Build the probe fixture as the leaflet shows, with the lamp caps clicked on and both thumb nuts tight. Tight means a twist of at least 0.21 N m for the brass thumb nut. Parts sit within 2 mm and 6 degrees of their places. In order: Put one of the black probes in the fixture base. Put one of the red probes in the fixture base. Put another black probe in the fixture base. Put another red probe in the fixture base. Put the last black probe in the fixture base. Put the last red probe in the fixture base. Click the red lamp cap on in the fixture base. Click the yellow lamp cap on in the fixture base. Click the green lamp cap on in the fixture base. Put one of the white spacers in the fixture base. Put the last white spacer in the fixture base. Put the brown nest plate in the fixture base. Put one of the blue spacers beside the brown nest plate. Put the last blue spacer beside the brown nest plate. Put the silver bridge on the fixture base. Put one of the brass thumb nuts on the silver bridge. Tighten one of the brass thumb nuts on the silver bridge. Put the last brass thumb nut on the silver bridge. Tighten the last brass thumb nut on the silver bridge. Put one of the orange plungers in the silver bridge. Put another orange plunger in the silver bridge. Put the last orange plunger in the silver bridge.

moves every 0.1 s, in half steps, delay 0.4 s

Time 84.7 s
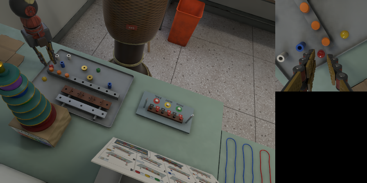C557 R419672391500600501425501434026e458514433

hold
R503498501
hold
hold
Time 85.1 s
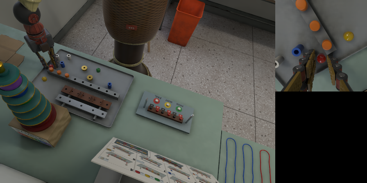C557 R420678391500600501425501434026e457519430

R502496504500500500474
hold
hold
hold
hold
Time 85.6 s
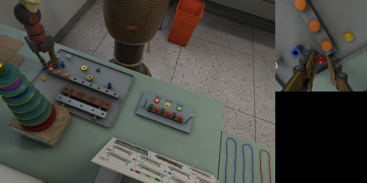C557 R420679391500600500425500434026e457520430

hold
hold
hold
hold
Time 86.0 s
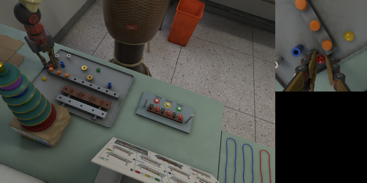C557 R420679391500600501425501434019e456520430

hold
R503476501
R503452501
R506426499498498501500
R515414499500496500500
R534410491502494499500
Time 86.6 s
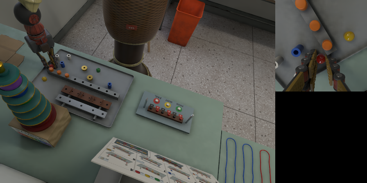C557 R420679391500600501425501434019e456520430

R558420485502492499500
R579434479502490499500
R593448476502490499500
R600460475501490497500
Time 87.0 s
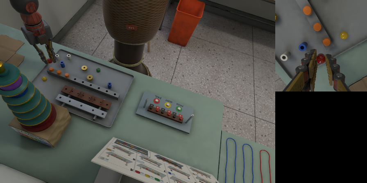C557 R422663390500600500426499433019e464505435

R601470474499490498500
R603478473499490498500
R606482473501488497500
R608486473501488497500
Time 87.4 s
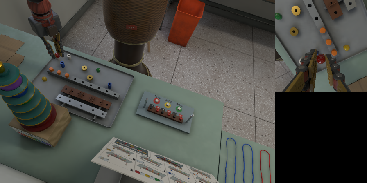C557 R439650385499600501431500428019e477496436

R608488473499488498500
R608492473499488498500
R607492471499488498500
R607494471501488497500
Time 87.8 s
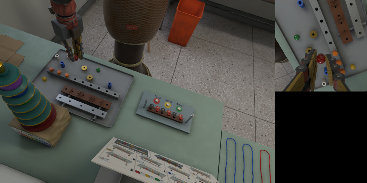C557 R458646379499600500436500423019e487492435

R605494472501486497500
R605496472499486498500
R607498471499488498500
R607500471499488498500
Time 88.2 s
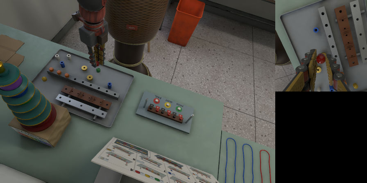C557 R481644372499600500443500418019e499490432

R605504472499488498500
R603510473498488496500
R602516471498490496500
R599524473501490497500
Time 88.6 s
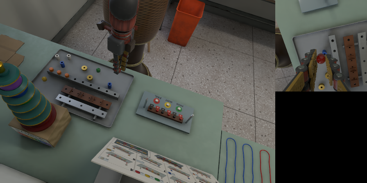C557 R504644365499600501451500413019e511491428

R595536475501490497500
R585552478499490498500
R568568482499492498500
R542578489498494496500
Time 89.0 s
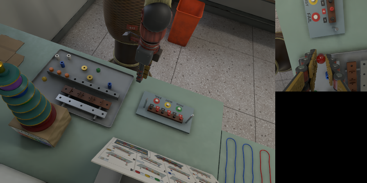C557 R527646358499600500459500409019e523495424

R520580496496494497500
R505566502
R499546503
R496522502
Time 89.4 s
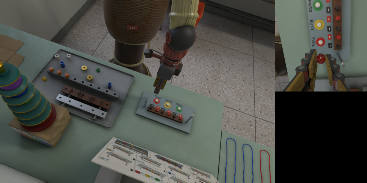C557 R546657352499600501465501406019e534505416

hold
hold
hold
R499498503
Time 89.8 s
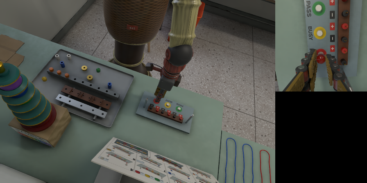C557 R549671351500600500468500405019e536515410

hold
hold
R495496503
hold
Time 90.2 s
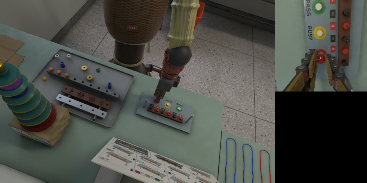C557 R548673352500600500468500405019e536516410

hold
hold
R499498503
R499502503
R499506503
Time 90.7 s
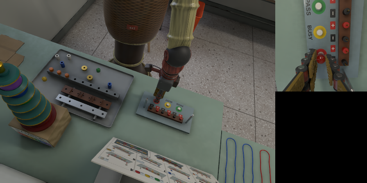C557 R548673352500600500468500405019e536516410

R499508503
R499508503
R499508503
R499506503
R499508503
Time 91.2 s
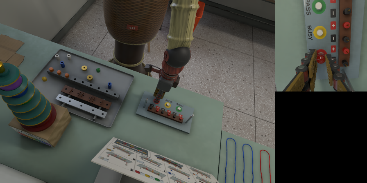C557 R548674352500600500468500405019e536517409

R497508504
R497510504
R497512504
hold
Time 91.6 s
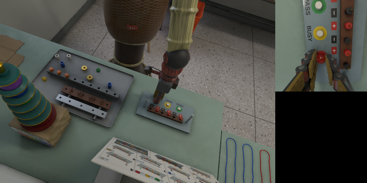C557 R548676352500600500468500405019e536518408

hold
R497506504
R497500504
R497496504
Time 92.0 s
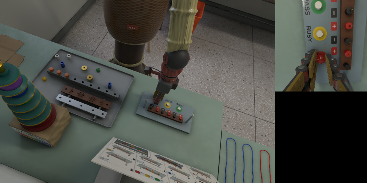C557 R548677352500600500468500405018e536519408

R497492504
hold
hold
R497494504
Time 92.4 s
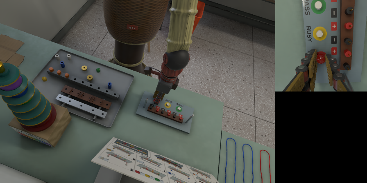C557 R548677352500600500468500405018e536519408

hold
hold
hold
R497494504500500500517
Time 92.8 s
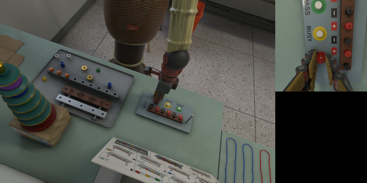C557 R548677352500600500468500405018e536519408

R497492504
R497490504
hold
hold
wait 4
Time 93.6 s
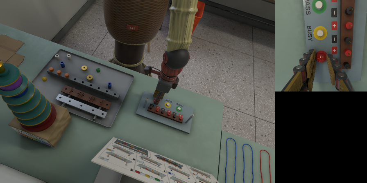C557 R548676352500600500468500405032e536518409

hold
hold
hold
R498488501
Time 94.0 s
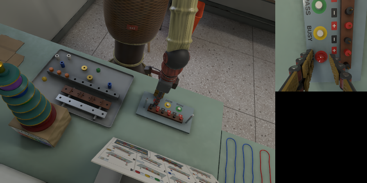C557 R548676352500600500468500405036e536518408

R498468501
R496442502500504500500
R493420504500510500500
R481410503500518500500
R461414507503528501500
R439426509503534501500
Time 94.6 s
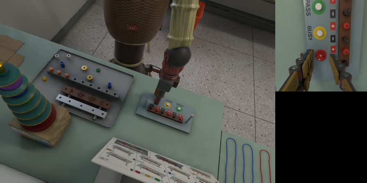C557 R548672352500600500468500405036e536516410

R424446511502536499500
R416462513500538500500
R416474513501538502500
R419480513501538502500
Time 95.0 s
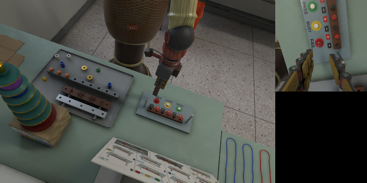C557 R542654353500600500453500412036e532504417

R419486513501538502500
R419490513501538502500
R421494513500538500500
R422496512500538500500
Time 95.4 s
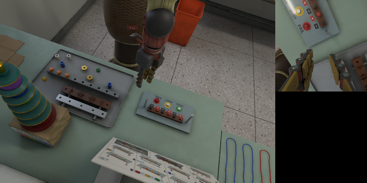C557 R525646355500600500430500429036e523496422

R425496512501538502500
R425498512501538502500
R427500511499536503500
R427500511499536503500
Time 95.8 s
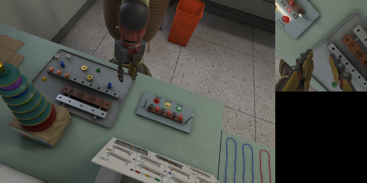C557 R508645358501600500412501452036e513494424

R428500513501538502500
R427502511500538500500
R427502511500538500500
R427502511501538502500
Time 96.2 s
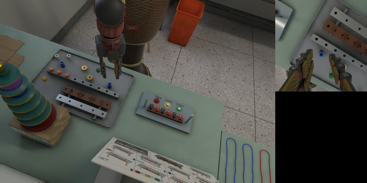C557 R492646361500600500402500478036e505494425

R430502512499536503500
R430502512499536503500
R428502513501538502500
R427502511501538502500
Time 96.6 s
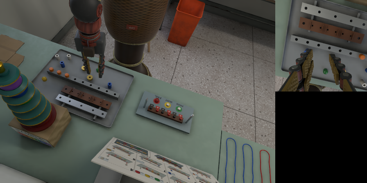C557 R476646363501600500400501507036e496496426

R425502512501538502500
R425502512498538501500
R423506513498538501500
R423510513501536502500
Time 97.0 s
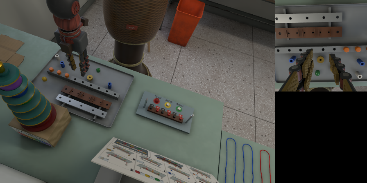C557 R460648366500600500406500535036e488497427

R421512513501536502500
R419518513501538502500
R419526513499538503500
R423538513499536503500
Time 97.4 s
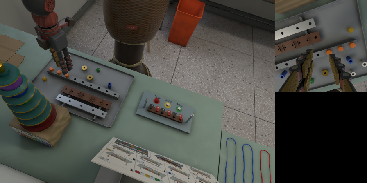C557 R443649368501600500420501561036e479500428

R438552510499534503500
R456558507499528503500
R480550504499516503500
R497534504499508503500
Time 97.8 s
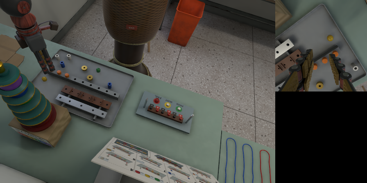C557 R425655371501600500441500580036e468507428

R504512503
R504500503
hold
hold
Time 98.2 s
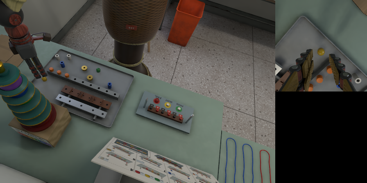C557 R416667372500600501456500590036e460517426

hold
R503496501
R504494500
hold
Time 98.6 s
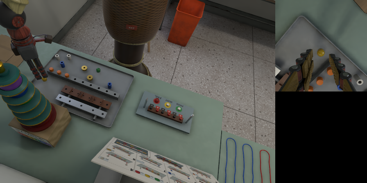C557 R416668372500600500456500590036e460519425

R504496503
hold
hold
R501504502
R501514502
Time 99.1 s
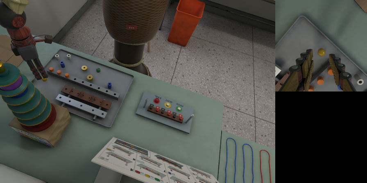C557 R417668372500600500456500590036e460519425

R501524502
R501528502
R502530504
R501526502
R501518502
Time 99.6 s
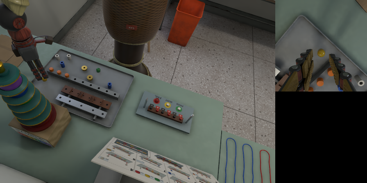C557 R416670372500600500456500590036e459520424

R504510503
R504502503
hold
hold
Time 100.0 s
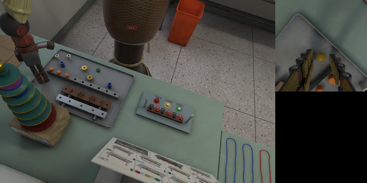C557 R416677372500600500456500590036e458525423

hold
R501496502500500500464
hold
hold
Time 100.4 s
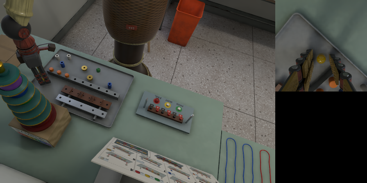C557 R416679372500600500456500590036e458526422

hold
hold
hold
hold
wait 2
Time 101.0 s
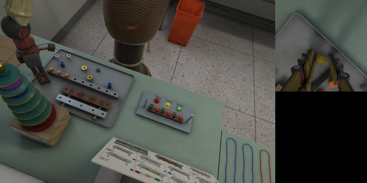C557 R416679372500600500456500590027e457527422

hold
hold
hold
R503476501
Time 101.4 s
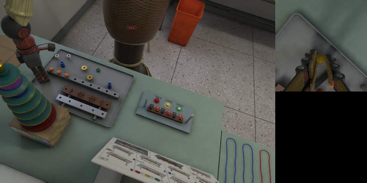C557 R416679372500600500456500590019e457526422

R503452501500498500500
R507424501500492500500
R514412501500486500500
R534410496500478500500
R560420493502470499500
R578434488502464499500
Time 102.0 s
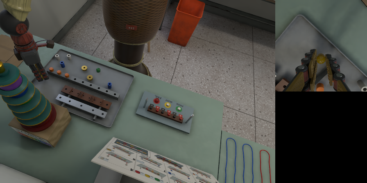C557 R417673372500600500455500589019e459523423

R586450486501462497500
R591464488501462497500
R591472488501464497500
R589476489502464499500
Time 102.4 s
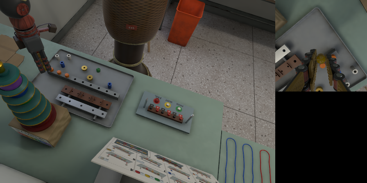C557 R426655371499600500439500579019e467509428

R589480489500462500500
R587486488499462498500
R585488489501462497500
R582490488501464497500
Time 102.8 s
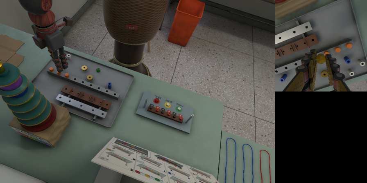C557 R445648367499600500420500560019e478500428

R583492490499464498500
R580494489499462498500
R580492489499462498500
R581494491500464500500
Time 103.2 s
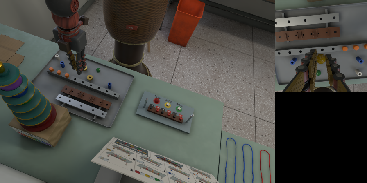C557 R463645364500600501406499534019e488496428

R579494492500464500500
R579494490501464497500
R578492488501464497500
R578494488499462498500
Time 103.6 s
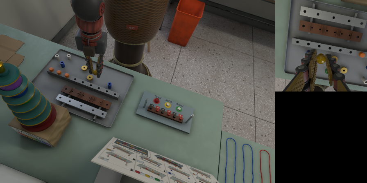C557 R481644361500600500400500507019e498495426

R579494490499462498500
R579494490499464498500
R579496490499464498500
R579498490499464498500
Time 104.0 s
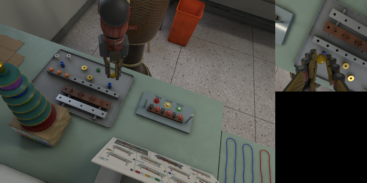C557 R498643358499600501402499479019e507494425

R580500489499464498500
R582502488501462497500
R583504490501462497500
R585508489499464498500
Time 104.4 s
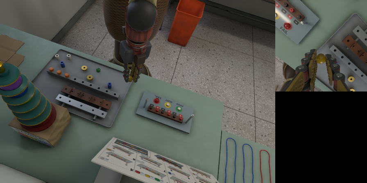C557 R516643355499600500412499453019e516494424

R587514488499464498500
R588522487499464498500
R587532488499464498500
R579550490499464498500
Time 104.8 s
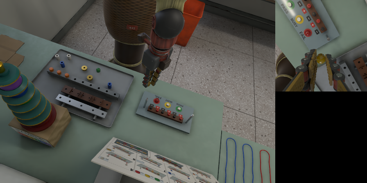C557 R534644352499600501429500430019e525496422

R566564492499466498500
R541576496498472496500
R518578500498480496500
R504564503
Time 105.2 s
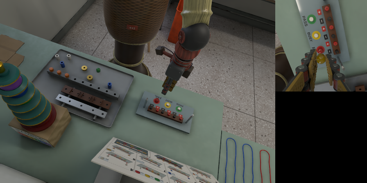C557 R556653348499600501453500412019e539505416

R497542504
R496518502497500499500
R496504502
hold
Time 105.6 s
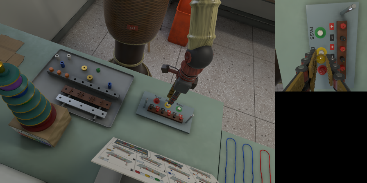C557 R562668347500600501468501405019e543515411

hold
hold
hold
R495496503
